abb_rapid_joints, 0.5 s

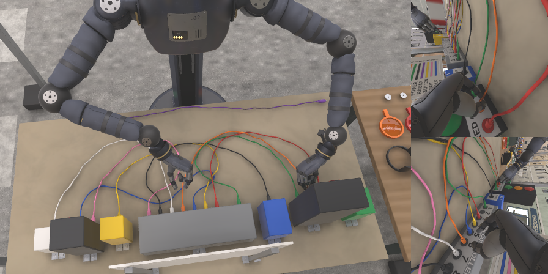R joints 66 42 -93 108 30 -35 -20, 563 -72 115, 73 -9 -68, -1 99 -14, 11, tips 15 28 124, 15 65 125, 6 44 74, -10 40 66, -21 39 60. L joints 49 64 -77 75 -43 27 38, 600 398 49, 73 11 -67, -2 99 14, 0, tips 16 -38 124, 16 -57 125, 6 -43 74, -10 -40 66, -21 -39 59. Torso joints 772. Base. Camera 867 -47 1274, -38 6 -92, 11 99 2
T_ROB_R: MoveAbsJ [65.7,42.0,-92.7,107.6,29.9,-35.2,-19.5], vmax, fine, tool0;
T_ROB_R: g_MoveTo 10.9;
T_ROB_R: Set_thumb [15.2,28.4,124.0];
T_ROB_R: Set_index [15.4,64.9,125.4];
T_ROB_R: Set_middle [6.2,43.6,74.2];
T_ROB_R: Set_ring [-9.8,40.3,66.0];
T_ROB_R: Set_little [-21.4,38.9,59.7];
T_ROB_L: MoveAbsJ [49.1,64.4,-76.6,75.2,-43.2,26.9,37.8], vmax, fine, tool0;
T_ROB_L: g_MoveTo 0.0;
T_ROB_L: Set_thumb [15.6,-37.7,123.9];
T_ROB_L: Set_index [16.4,-57.3,124.9];
T_ROB_L: Set_middle [6.4,-43.5,73.7];
T_ROB_L: Set_ring [-9.8,-40.4,65.9];
T_ROB_L: Set_little [-21.4,-39.3,59.3];
Set_torso [772.0];
Set_base [0.0,0.0,0.0];

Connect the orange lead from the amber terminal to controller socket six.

T_ROB_R: MoveAbsJ [65.8,41.9,-92.7,107.6,30.0,-35.2,-19.5], vmax, fine, tool0;
T_ROB_R: g_MoveTo 11.2;
T_ROB_R: Set_thumb [14.7,29.1,124.3];
T_ROB_R: Set_index [15.2,65.3,125.0];
T_ROB_R: Set_middle [6.6,43.7,73.8];
T_ROB_R: Set_ring [-9.8,40.4,65.4];
T_ROB_R: Set_little [-21.0,39.1,59.0];
T_ROB_L: MoveAbsJ [49.5,64.1,-76.8,74.9,-43.5,27.0,38.2], vmax, fine, tool0;
T_ROB_L: Set_thumb [15.7,-48.2,119.6];
T_ROB_L: Set_index [18.1,-46.6,120.6];
T_ROB_L: Set_middle [6.4,-43.7,66.9];
T_ROB_L: Set_ring [-9.7,-40.3,59.1];
T_ROB_L: Set_little [-19.9,-39.3,54.6];
